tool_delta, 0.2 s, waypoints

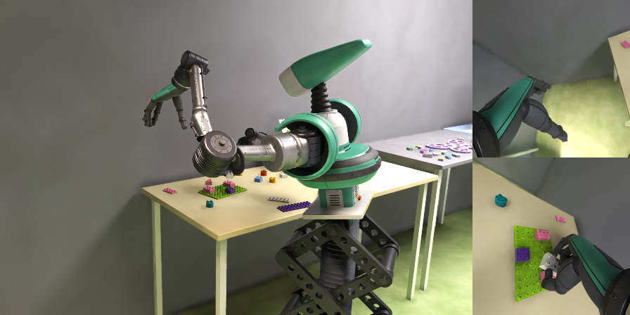R -22 615 2053, 0 100 0, -98 0 -19, 15, tips 17 25 107, 17 67 108, 6 43 65, -10 41 57, -21 41 52. L -211 264 1448, 0 100 0, 91 0 -40, 96, tips 15 12 123, 21 -106 124, 4 -106 125, -13 -107 122, -28 -104 102. Base. Camera 1428, 0 25 97, 100 -2 0

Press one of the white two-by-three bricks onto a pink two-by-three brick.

R521554495500499464485t500513495i502486494m500501498r500502498l500501499 L500500500500500500500 B500500500
